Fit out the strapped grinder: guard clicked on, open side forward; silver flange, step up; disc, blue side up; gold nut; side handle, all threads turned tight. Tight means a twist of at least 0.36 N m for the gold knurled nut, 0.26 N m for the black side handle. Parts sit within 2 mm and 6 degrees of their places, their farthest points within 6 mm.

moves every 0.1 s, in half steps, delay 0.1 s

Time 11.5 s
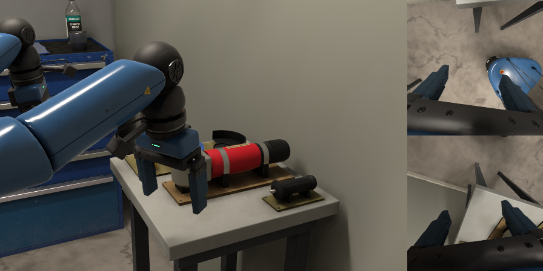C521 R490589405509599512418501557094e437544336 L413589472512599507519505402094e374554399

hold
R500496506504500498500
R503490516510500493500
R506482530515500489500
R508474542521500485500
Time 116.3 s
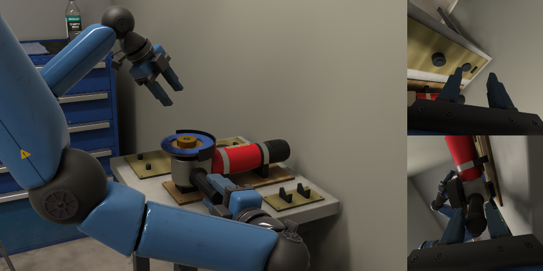C521 R506596429456500590488599494039e459564369 L484575512552582524544450575046e391570470

R498500500511500477500
R498500500522500453500
R500500500532500430500
R500500500540500416500
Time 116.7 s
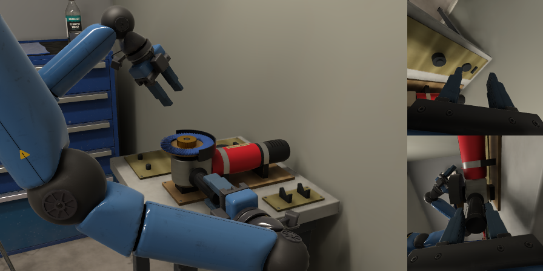C521 R506596429456500590514599506039e459564369 L484575512552582524544450575046e391570470

R500500500543500410500
R500500500545500408500
R500500500543500408500
R498498498543500408500
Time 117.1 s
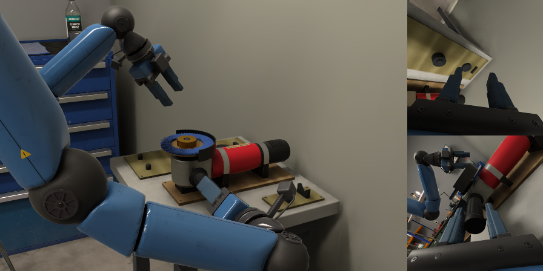C521 R506596429456500590572560535039e459564369 L484575512552582524544450575046e391570470

R498498498543500408500
R500500500543500408500
R500500500543500408500
R500500500543500408500
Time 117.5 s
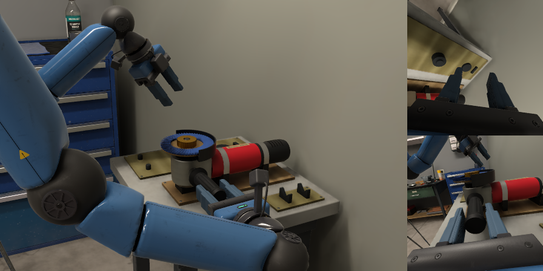C521 R506596429457500590589487543039e459564369 L484575512552582524544450575046e391570470

R500500500545500408500
R500500500543500408500
R500498500543500408500
R500498500543500408500
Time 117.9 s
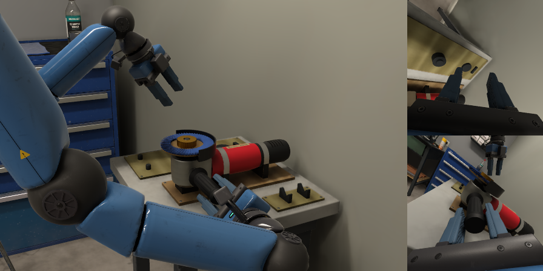C521 R506596429457500590555420526039e459564369 L484575512552582524544450575046e391570470

R500500500543500408500
R498500500543500408500
R500500500543500408500
R500500500543500408500
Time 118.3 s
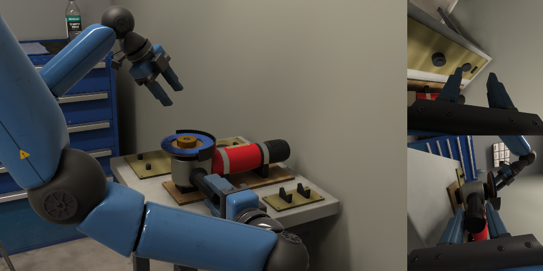C521 R506596429457500590488401494039e459564369 L484575512552582524544450575046e391570470

R500498500543500408500
R500498500543500406500
R500500500543500408500
R498500500543500408500
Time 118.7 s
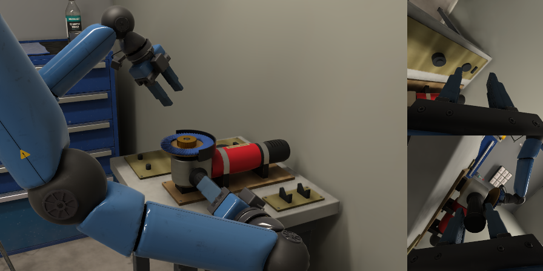C521 R506596429456500590428440465039e459564369 L484575512552582524544450575046e391570470

R498500500543500408500
R500500500543500408500
R500500500543500408500
R500498500543500408500
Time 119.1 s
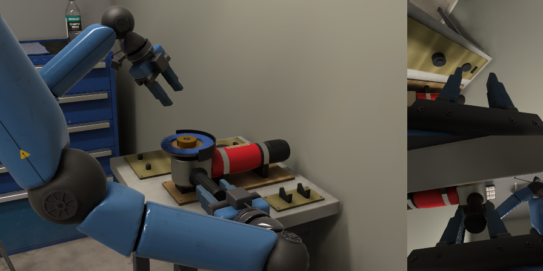C521 R506596429456500590411514457039e459564369 L484575512552582524544450575046e391570470

R500498500545500408500
R500500500543500412500
R500500500532500430500
R500500500522500453500
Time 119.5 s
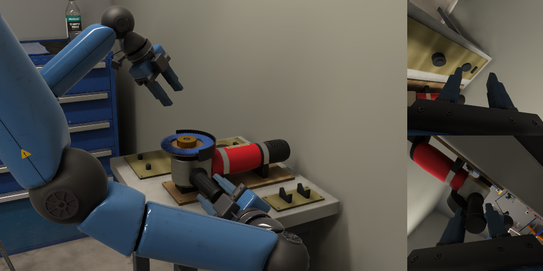C521 R506596429456499590443577473039e459563369 L484575512552582524544450575046e391570470

R500500500511500475500
hold
hold
R498500498500500500461
hold
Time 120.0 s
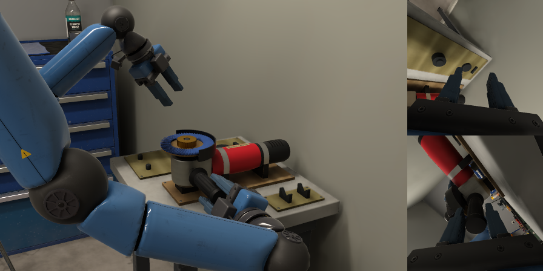C521 R506596429456500590456587478039e459563369 L484575512552582524544450575046e391570470

R500498500
hold
hold
hold
R500498500489500525500
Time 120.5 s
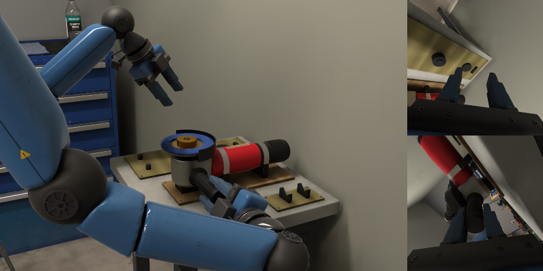C521 R506596428456500590456587478031e459564369 L484575512552582524544450575046e391570470

R500498500477500549500
R500498500468500570500
R500498500460500584500
R500498500457500592500
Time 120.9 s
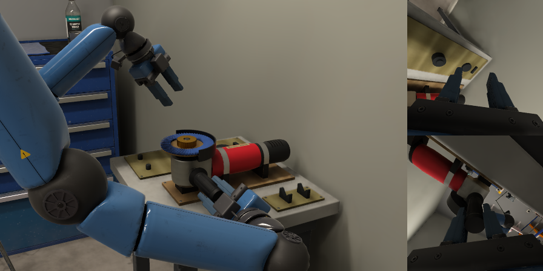C521 R506596428456500590431564466031e459564369 L484575512552582524544450575046e391570470

R500498500457500592500
R500498500457500592500
R500500500457500592500
R500500500457500592500
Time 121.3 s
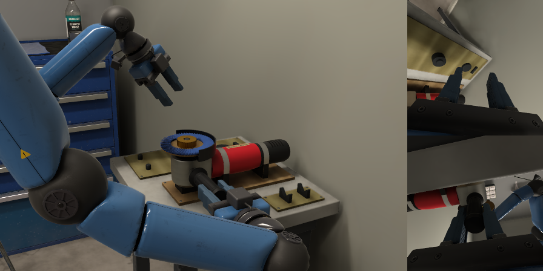C521 R506596429456500590411491456031e459564369 L484575512552582524544450575046e391570470

R500500500455500592500
R500500500455500592500
R500500500457500592500
R500500500457500592500
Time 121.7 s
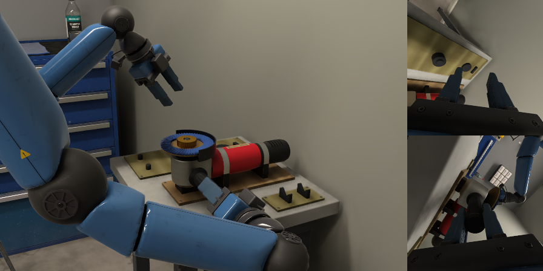C521 R506596429456500590443423472031e459564369 L484575512552582524544450575046e391570470

R500498500455500592500
R500498500455500592500
R500500500457498592500
R500498500457500592500
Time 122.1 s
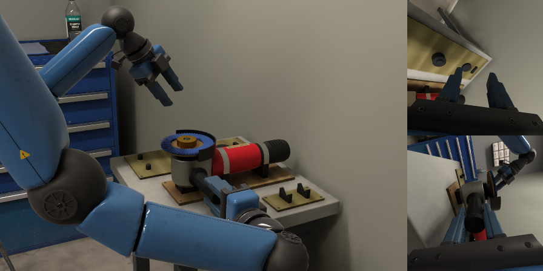C521 R506596429457500590508400504031e459564369 L484575512552582524544450575046e391570470

R500498500457500592500
R500498500457498592500
R500498500457500592500
R500498500457500592500
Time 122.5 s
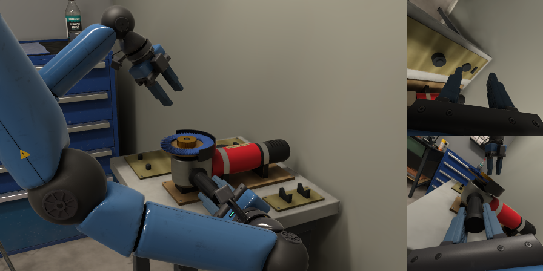C521 R506596429457500590569436533031e459564369 L484575512552582524544450575046e391570470

R500498500457498592500
R500498500457500592500
R500498500457500592500
R500498500457498594500
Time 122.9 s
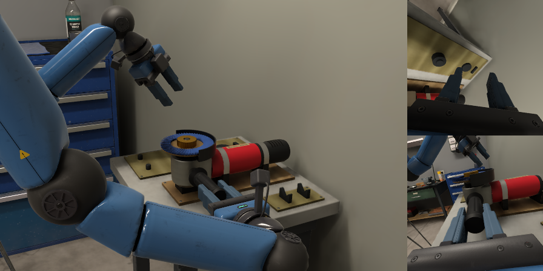C521 R506596429457500590590509543031e459564369 L484575512552582524544450575046e391570470

R500498500457500594500
R500498500457500592500
R500498500457500592500
R500498500457500592500
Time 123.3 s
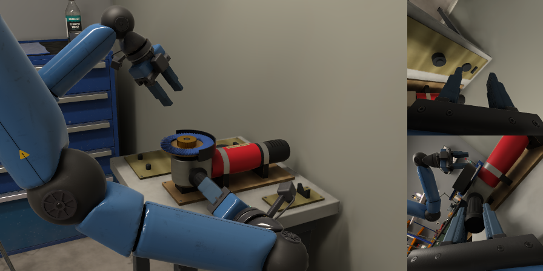C521 R506596429456500590557577528031e459564369 L484575512552582524544450575046e391570470

R500498500459500588500
R500498500468500570500
R500498500478500547510
R500498500489500525508
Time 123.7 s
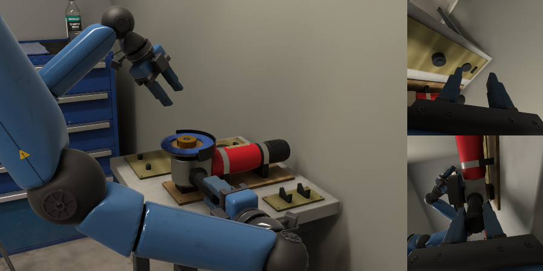C521 R506596429456500590499600499031e459564369 L484575512552582524544450575046e391570470

hold
hold
R500500500502500496500
R498500500511500477500
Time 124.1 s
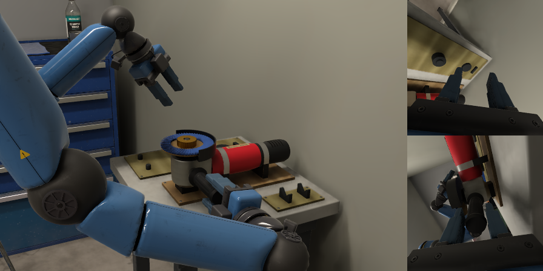C521 R506596429456500590488599494039e459564369 L484575512552582524544450575046e391570470

R498500500522500455500
R500500500533500432500
R500500500542500416500
R500500500543500408500
